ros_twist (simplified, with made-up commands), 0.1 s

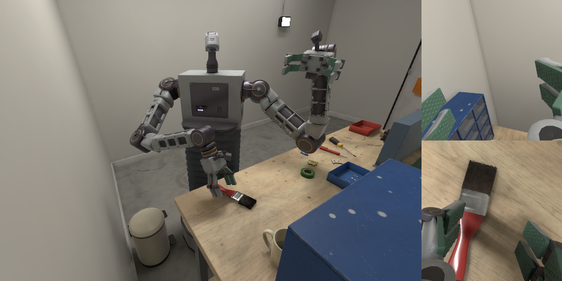R 500 162 60, 20 41 -89, 90 -44 0, 80. L 487 390 514, 93 -36 -7, -35 -93 10, 112. Camera 1085 275 591, -85 -24 -46, -25 97 -3

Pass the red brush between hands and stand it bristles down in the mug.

right_twist: {linear: {x: -0.030, y: 0.108, z: 0.012}, angular: {x: -0.01, y: 0.05, z: 0.13}}
right_gripper: {position: 0.080}
left_twist: {linear: {x: 0.000, y: 0.000, z: 0.000}, angular: {x: 0.00, y: 0.00, z: 0.00}}
left_gripper: {position: 0.112}
